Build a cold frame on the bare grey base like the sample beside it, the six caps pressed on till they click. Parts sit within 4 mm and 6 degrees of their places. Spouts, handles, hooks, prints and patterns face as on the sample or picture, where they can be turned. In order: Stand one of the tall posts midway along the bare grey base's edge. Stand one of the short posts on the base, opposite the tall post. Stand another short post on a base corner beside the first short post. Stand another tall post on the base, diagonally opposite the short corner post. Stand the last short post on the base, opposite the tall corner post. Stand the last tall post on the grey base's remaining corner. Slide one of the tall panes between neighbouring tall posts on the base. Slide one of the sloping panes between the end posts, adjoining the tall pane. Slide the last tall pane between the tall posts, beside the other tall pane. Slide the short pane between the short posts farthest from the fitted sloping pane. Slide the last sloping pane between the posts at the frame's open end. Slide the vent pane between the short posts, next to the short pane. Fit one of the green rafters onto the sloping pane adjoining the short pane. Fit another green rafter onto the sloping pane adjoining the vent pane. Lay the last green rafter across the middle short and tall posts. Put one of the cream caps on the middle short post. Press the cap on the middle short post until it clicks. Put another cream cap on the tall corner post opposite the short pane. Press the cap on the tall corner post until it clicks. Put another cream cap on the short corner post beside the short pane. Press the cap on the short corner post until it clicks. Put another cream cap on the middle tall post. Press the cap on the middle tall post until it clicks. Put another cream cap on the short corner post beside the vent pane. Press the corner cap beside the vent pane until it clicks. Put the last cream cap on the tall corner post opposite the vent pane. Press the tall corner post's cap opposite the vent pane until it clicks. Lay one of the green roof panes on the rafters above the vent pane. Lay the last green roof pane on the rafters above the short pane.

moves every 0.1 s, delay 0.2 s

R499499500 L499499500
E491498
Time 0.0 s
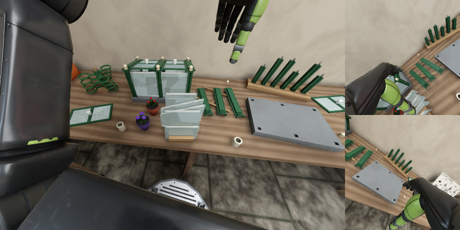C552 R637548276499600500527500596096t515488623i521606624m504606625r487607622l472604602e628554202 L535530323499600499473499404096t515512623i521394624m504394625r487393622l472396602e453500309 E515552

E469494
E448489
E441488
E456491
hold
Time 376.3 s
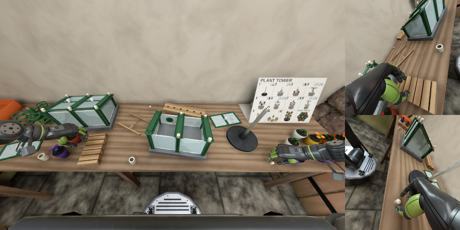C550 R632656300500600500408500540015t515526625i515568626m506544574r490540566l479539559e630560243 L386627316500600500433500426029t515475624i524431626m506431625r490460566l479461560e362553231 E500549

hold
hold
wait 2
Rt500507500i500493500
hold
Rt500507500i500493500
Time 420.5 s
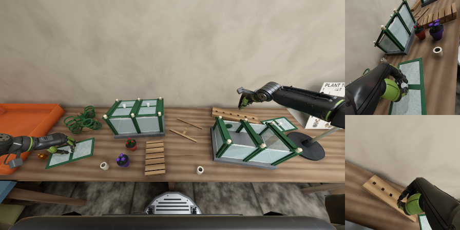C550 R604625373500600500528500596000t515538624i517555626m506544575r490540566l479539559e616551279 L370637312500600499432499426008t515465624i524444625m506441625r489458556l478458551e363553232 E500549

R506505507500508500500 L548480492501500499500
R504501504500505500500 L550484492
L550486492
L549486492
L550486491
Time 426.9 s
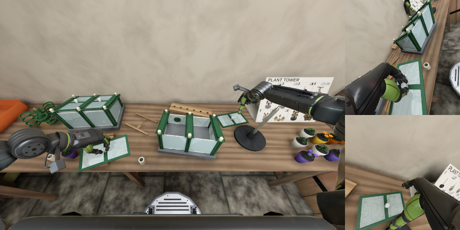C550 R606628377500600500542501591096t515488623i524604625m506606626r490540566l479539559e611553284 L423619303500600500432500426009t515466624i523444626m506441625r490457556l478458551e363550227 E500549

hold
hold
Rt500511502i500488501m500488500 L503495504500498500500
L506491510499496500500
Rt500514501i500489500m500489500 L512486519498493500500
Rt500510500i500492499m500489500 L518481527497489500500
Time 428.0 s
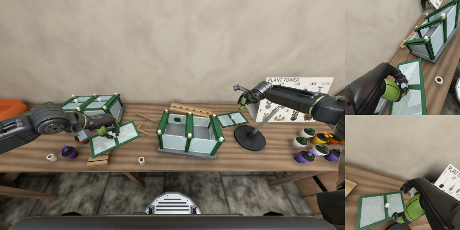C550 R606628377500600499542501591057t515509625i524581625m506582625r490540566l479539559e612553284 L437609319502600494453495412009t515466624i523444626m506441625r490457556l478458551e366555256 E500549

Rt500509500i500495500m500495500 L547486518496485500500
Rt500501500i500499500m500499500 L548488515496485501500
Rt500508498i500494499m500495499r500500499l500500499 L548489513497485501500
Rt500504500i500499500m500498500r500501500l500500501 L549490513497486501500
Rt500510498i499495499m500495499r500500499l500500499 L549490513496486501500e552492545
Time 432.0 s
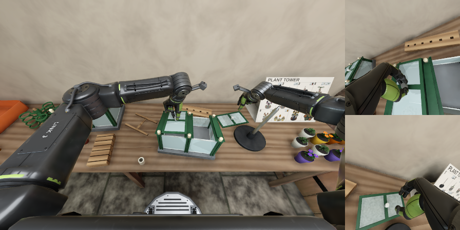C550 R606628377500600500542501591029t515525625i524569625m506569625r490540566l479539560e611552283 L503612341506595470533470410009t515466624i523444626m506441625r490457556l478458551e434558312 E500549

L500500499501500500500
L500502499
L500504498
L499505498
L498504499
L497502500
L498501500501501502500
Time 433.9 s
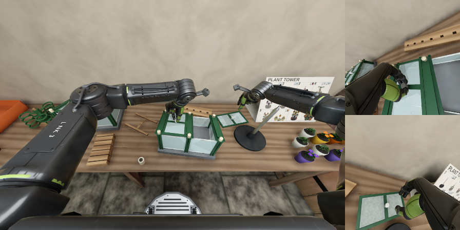C550 R606628377500600500542501591029t515525625i524569625m506569625r490540566l479539560e611552283 L504617342497596472532475409009t515466624i523444626m506441625r490457556l478458551e438559312 E500549

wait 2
Lt501492498i499504499m500504498
Lt500499500i500501500m500501500
Lt500502500i500498500m500498500
Lt500504500i500496500m500496500
Lt500508500i500488500m500491500r500501502l500501501
Lt500508500i500488499m500491500r500500504l501503503
L499499499t500504500i500492499m500495500r500501505l500501504
Li500498500m500499500r501503505l500501503
Li500501500m500501500r500503504l501501506
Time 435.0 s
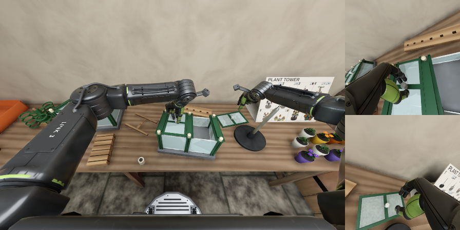C550 R606628377500600500542501591029t515525625i524569625m506569625r490540566l479539560e611552283 L504617342497596472532475409028t515475624i524432625m506431625r490457559l478460553e438559312 E500549

Lm500501500r500502503
Lr500500502
Lr500500502
hold
R499500499500501500500 L499495499r500500501
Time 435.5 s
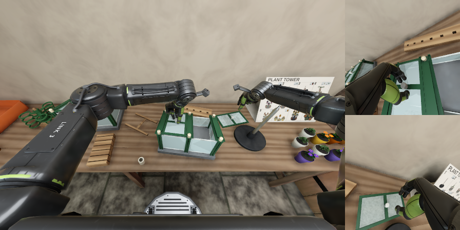C550 R606628377500600500542501591029t515525625i524569625m506569625r490540566l479539560e611552283 L504617342497596472532475409028t515475624i524432625m506432625r490460565l479461559e438559312 E500549

R498503499500503500500 L499490499
R498508498500506500500 L495483498
R497514498500510500500 L488478496
R497519499500514499500 L477477492
R496523499500516499500 L463480488
R497523499500516499500 L454482486e457489492
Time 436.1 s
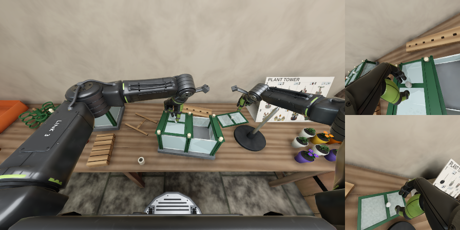C550 R605633377499600500552501585029t515525625i524569625m506569625r490540566l479539560e608555286 L500610341497596472532475409028t515475624i524432625m506432625r490460566l479461559e433555312 E500549

R497521499500515499500 L451485485
R498516498500512500500 L451487484
R499510498500508500500 L451488484
R500505499 L451488484
L451488484e458492474
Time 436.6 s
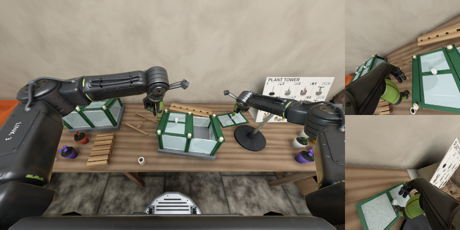C550 R604645377500600500573500569029t515525625i524569625m506569625r490540566l479539560e602562292 L476601334498596473532475409028t515475624i524432625m506432625r490460566l479461559e407551304 E500549

R499498499501500500500 L451487485
L450487485
L452489485
L456489486
L466491489
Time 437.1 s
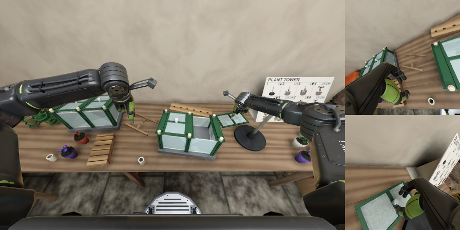C550 R605646377500600500574500567029t515525625i524569625m506569625r490540566l479539560e602562292 L449595326498596473532475409028t515475624i524432625m506432625r490460566l479461559e384548287 E500549

L477494493
L488496496
L496498498
hold
hold
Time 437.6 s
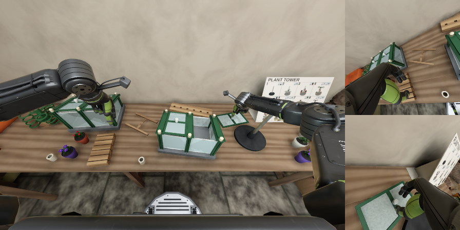C550 R605645377500600500574500567029t515525625i524569625m506569625r490540566l479539560e602562292 L435592323498596472532475409028t515475624i524432625m506432625r490460566l479461559e376548278 E500549

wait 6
L500498499
hold
L500499499
hold
hold
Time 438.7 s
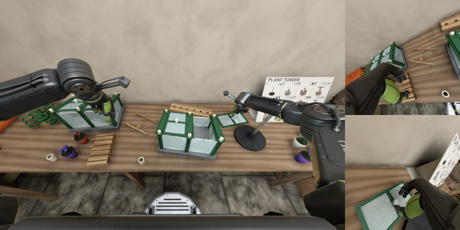C550 R605645377500600500574500567029t515525625i524569625m506569625r490540566l479539560e602562292 L435591323497596472532475409028t515475624i524432625m506432625r490460566l479461559e376548278 E500549

R501505500500499500500
R502511500 L500499499
R502515500500499499500e491508505
R501516499
R500513499
R500509499500500500500
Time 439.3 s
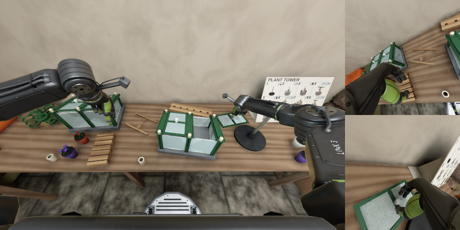C550 R605652378501600500573499568029t515525625i524569625m506569625r490540566l479539560e599566293 L435592323497596472532475409028t515475624i524432625m506432625r490460566l479461559e376548278 E500549

R500503499
hold
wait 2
Rt500506499i500496500m500496500
hold
Rm500496500
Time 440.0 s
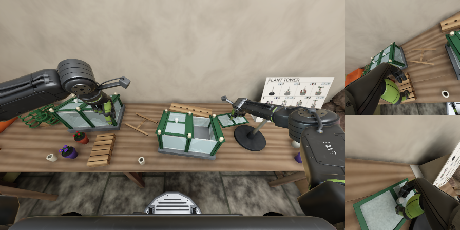C550 R605655378500600500573500568029t515525625i524569625m506569625r490540566l479539560e598568294 L435592323497596472532475409028t515475624i524432625m506432625r490460566l479461559e376548278 E500549

Rt500504500i500496500m500496500
Ri500496500m500496500
Rt500497500i500496500m500496500
Ri500496500m500496500
Ri500496500m500496500
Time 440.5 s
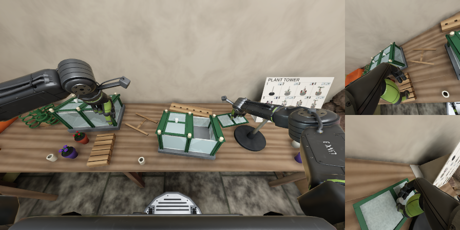C550 R605655378501600500573500568015t515531624i524562625m506561625r490540566l479539560e598568294 L435592323497596472532475409028t515475624i524432625m506432625r490460566l479461559e376548278 E500549

Ri500496500m500496500
Ri500496500m500495500
Ri500496500m500495500
Ri500495500m500495500
Ri500495500m500501500
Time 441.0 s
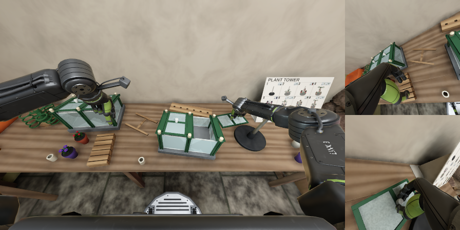C550 R605655378501600500573500568013t515527624i524556625m506555625r490540566l479539560e598568294 L435592323497596472532475409028t515475624i524432625m506432625r490460566l479461559e376548278 E500549

Rt500504500i500499500m500499500
Rt501511498i499498498m500496498r500500498l500500498
Rt501515497i498496498m499494497r500500497l501500497
Rt501511497
Rt501511497i499494498r500500497l501501497
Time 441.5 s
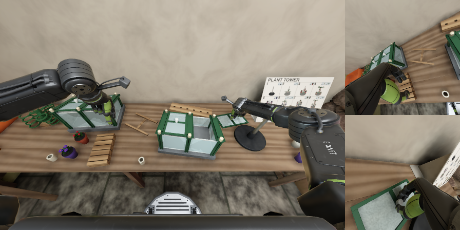C550 R605655378501600500573500568010t515529624i524555625m506554625r490540565l479539558e598568294 L435592323497596472532475409028t515475624i524432625m506432625r490460566l479461559e376548278 E500549

Rr500500497
Rl500500498
Rr500500497l500500498
R500496499
R500490499r500500497l500501498
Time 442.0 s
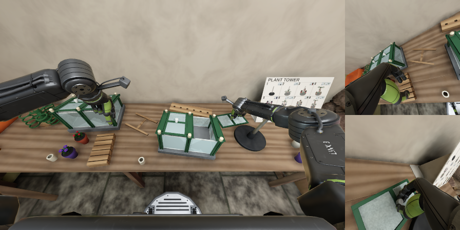C550 R605655378501600500573500568009t515529624i524554625m505554625r491540561l479540555e598568294 L435592323497596472532475409028t515475624i524432625m506432625r490460566l479461559e376548278 E500549

R500481499499498500500
R499471500499494501500
R499460500498490502500t500512497r499501498l500501498
R499451499497487502500t501513496i498493497m500494497e516473490
R496448497497485502500t501515496i498492497m500493497e516472488
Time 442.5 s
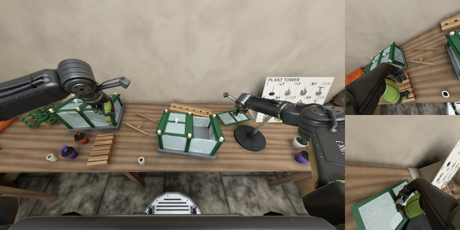C550 R605643378499600498567502574009t515529624i524554625m505554625r490540558l479541552e603561291 L435592323497596472532474409028t515475624i524432625m506432625r490460566l479461559e376548278 E500549

R490449494497483503500t501516495r500502499e515475487 Le501500501
R482453490496482504500e513480487
R475459485496483504500i497492496e511483488
R469467480496483504500e510487488
R463475476497483504500e509488488
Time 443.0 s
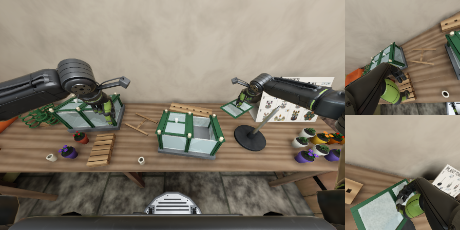C550 R598618373496599490541511591009t515530624i524554625m506554625r490542556l478541551e612548283 L435592323497596472532474409028t515475624i524432625m506432625r490460566l479461559e376548278 E500549

R459482473497484504500
R456486473497485504500
R456488473497486504500
R456489472497486504500
R456488472498486505500
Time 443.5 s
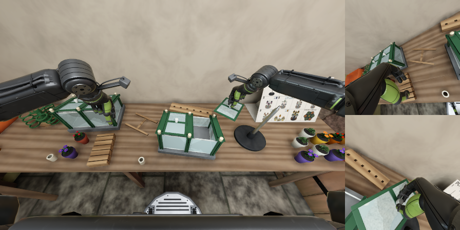C550 R575609360493598483511518598009t515530624i523555625m506554625r490542556l478541551e616544278 L435592323497596472532474409028t515475624i524432625m506432625r490460566l479461559e376548278 E500549

R457488473498486505500e499494500
R457489472497486505500
R456490472497486506500
R458493474498486506500
R463497476498486506500
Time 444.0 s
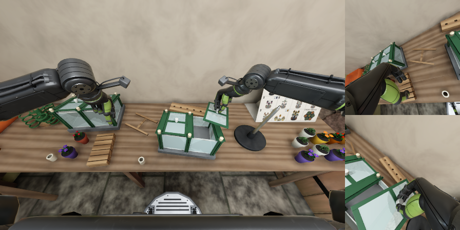C550 R551603345489597476483522596009t515530624i523555625m506554625r490542556l478541551e615542278 L435591323497596472532474409028t515475624i524432625m506432625r490460566l479461559e376548278 E500549

R472501482498488505500
R484505490499492503500
R494506495499496502500
hold
hold
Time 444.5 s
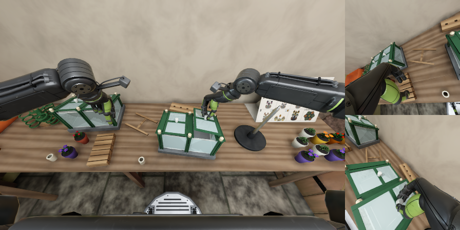C550 R538604337487595471464522591009t515530624i523555625m506554625r490542556l478541551e614544280 L435591323497596472532474409028t515475624i524432625m506432625r490460566l479461559e377548278 E500549

hold
hold
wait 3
R500502501501499500500
R500506502502499499500e499500502
R500509501502499499500e499500502
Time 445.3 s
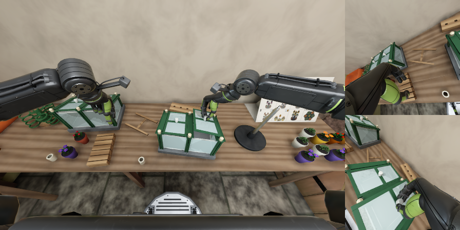C550 R538605337487595471464522591009t515530624i523555625m506554625r490542556l478541551e614544280 L435591323497596472532475409028t515475624i524432625m506432625r490460566l479461559e377548278 E500549

R500510500
R500511499
R500509499
R500504499
hold
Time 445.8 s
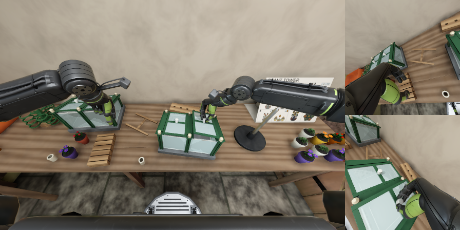C550 R538611338488596473463521590009t515530624i523555625m506554625r490542556l478541551e613546281 L435592323497596472532474409028t515475624i524432625m506432625r490460566l479461559e376548278 E500549

R500499499
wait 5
R501501499500501500500
R501503499
R500504498
R500504499
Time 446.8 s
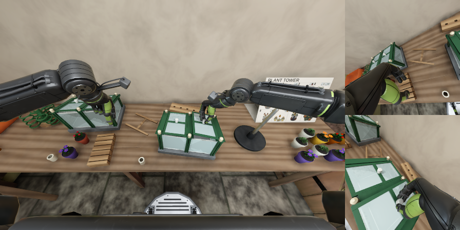C550 R538613338488596473463521591009t515530624i523555625m506554625r490542556l478541551e613547281 L435592323497596472532475409028t515475624i524432625m506432625r490460566l479461559e376548278 E500549

R501504499
R502502499
R501502499500499498500
R499502500500499496500
R498502501500499495500
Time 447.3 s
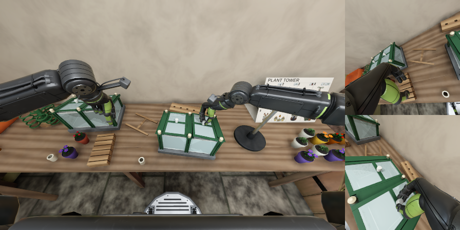C550 R539616338488596473463521591009t515530624i523555625m506554625r490542556l478541551e613548282 L435592323497596472532475409028t515475624i524432625m506432625r490460566l479461559e376548278 E500549

R498502500500499496500
R498502500500499497500
R499501500500499498500
R500500499
hold
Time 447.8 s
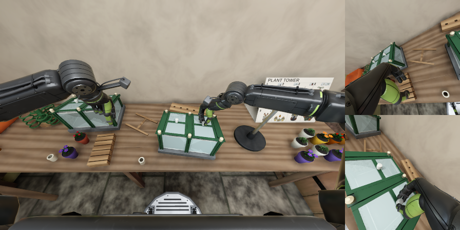C550 R538617338496596473463524590009t515530624i523555625m506554625r490542556l478541551e610547285 L435592323497596472532474409028t515475624i524432625m506432625r490460566l479461559e377548278 E500549

Rt500515495i499492497m500492496r500501500
R500500499
Rt500511497i499494498m500494497
Rt500504499i499498499m500498499r500499500
R500499498t500499500i499501500m499501500
Rt500497500i500503500m500503500
Rt500495500i500505500m500505500
R500499499t500492500i501512500m500515500r500499504l500500503
Rt500496500i500511500l500499503
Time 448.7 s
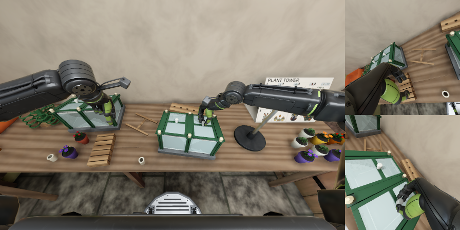C550 R538617338496596473463524590014t515528624i524557625m506556625r490542556l478541551e610547285 L435592323497596472532474409028t515475624i524432625m506432625r490460566l479461559e377548278 E500549

Rt500501500i500507500m500508500r500499507l501498506
hold
Rm500499500r500499504l500500503
Rr500500502l500500502
Rr500500502l500500502
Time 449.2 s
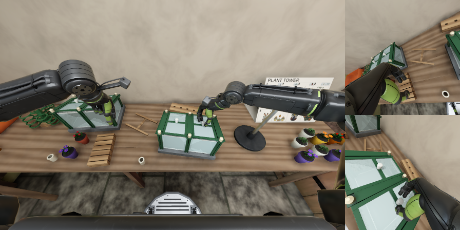C550 R538617338496596473463524590028t515525624i524568625m506569625r490541563l479539557e610547285 L435592323497596472532475409028t515475624i524432625m506432625r490460566l479461559e377548278 E500549

hold
hold
R500493499t500492500i500508500m500508500 Lt500507500i500493500m500492500
R501486498t500489500i500512500m500511500 Lt500511500i500489500m500489500
R505477496i500510500
R510470492e509486488
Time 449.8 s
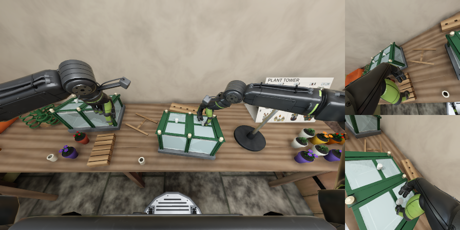C550 R538615338496596473463524590039t515520624i524574625m506574625r490540566l479539559e611546284 L435592323497596472532474409039t515480624i524426625m506426625r490460566l479461559e377548278 E500549

R518464486
R524462481
R528462479
R529463479
R528466480
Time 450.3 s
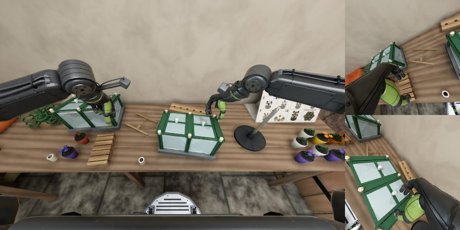C550 R548596331496596473463524590049t515515624i524579625m506579625r490540566l479539559e619540272 L435592323497596472532474409050t514485624i524421625m506421625r490460566l479461559e376548278 E500549

R524471482
R517479487
R510487492
R504493496
hold
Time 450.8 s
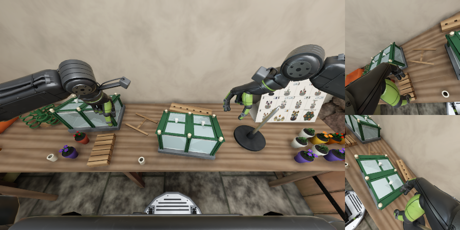C550 R559583323496596473463524590049t515514624i524579625m506579625r490540566l479539559e625540260 L435592323497596472532475409050t514485624i524421625m506421625r490460566l479461559e376548278 E500549

R500499499
L500499499
hold
hold
hold
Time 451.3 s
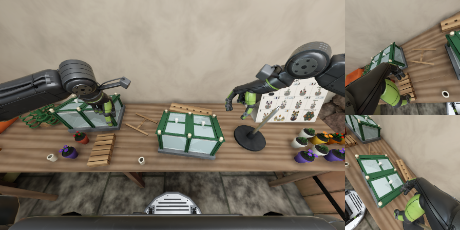C550 R560582323496596472463524590049t515514624i524579625m506579625r490540566l479539559e625540260 L435592323497596472532475409050t514485624i524421625m506421625r490460566l479461559e376548278 E500549

hold
hold
hold
hold
hold
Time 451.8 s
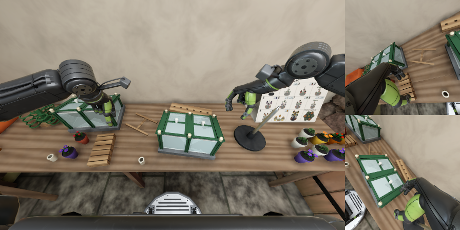C550 R560582323496596472463524590049t515514624i524579625m506579625r490540566l479539559e625540260 L435592323497596472532475409050t514485624i524421625m506421625r490460566l479461559e376548278 E500549

done
